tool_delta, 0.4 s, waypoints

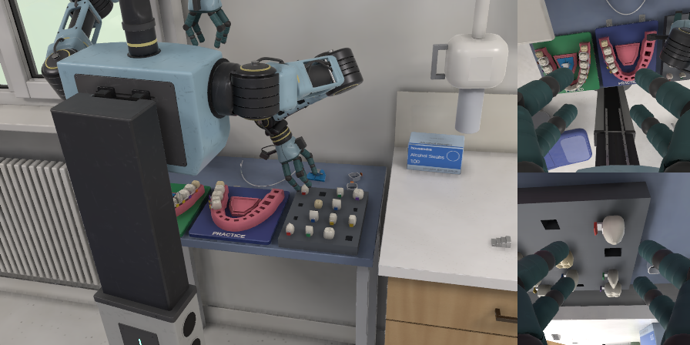R 70 829 1372, 42 90 -14, 31 0 95, 57, tips 18 -36 131, 19 37 131, -19 36 131, -19 -36 131. L -169 432 1471, 0 100 0, 92 0 -40, 50, tips 19 33 131, 19 -33 131, -19 -33 131, -19 33 131. Base. Camera 913, -4 50 86, 100 8 0

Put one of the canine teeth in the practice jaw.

R494506506497501496499t500499500i500500500m500500500r500500500 L500499500500500500501t500500500i500499500m500499500r500500500 B500500500
